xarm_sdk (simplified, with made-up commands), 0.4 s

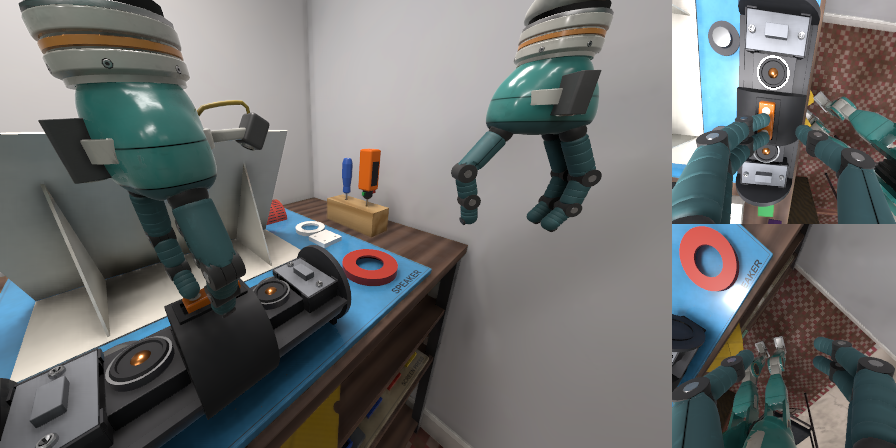R 415 -254 986, -1 0 -100, -23 -97 0, 66, tips 0 -42 145, 12 41 147, -12 41 147. L 374 64 953, 5 -7 -100, -78 -63 0, 28, tips 0 22 145, 12 -23 148, -12 -24 148. Base. Head -9 23. Camera 199 -16 1078, 91 -15 -39, -16 -99 0
right.set_servo_cartesian([414.8, -254.4, 986.0, 179.8, 0.5, -13.5])
right.set_gripper_position(444)
right.move_thumb(0.0, -42.4, 145.2)
right.move_index(11.5, 40.5, 146.7)
right.move_middle(-11.5, 40.6, 146.8)
left.set_servo_cartesian([373.9, 64.0, 953.1, 179.9, -4.9, -50.9])
left.set_gripper_position(189)
left.move_thumb(0.0, 21.6, 145.1)
left.move_index(11.5, -23.3, 148.3)
left.move_middle(-11.5, -23.8, 148.3)
base.move(0.0, 0.0, 0.0)
head.move(-9.4, 22.8)

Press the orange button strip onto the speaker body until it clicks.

right.set_servo_cartesian([415.5, -254.2, 985.8, 179.8, 0.5, -13.5])
right.set_gripper_position(445)
right.move_thumb(0.0, -42.5, 145.2)
right.move_index(11.5, 41.1, 146.6)
right.move_middle(-11.5, 40.9, 146.8)
left.set_servo_cartesian([372.9, 67.6, 949.0, 179.1, -4.7, -50.9])
left.set_gripper_position(225)
left.move_index(11.5, -29.2, 150.0)
left.move_middle(-11.5, -28.6, 149.3)
base.move(0.0, 0.1, 0.0)
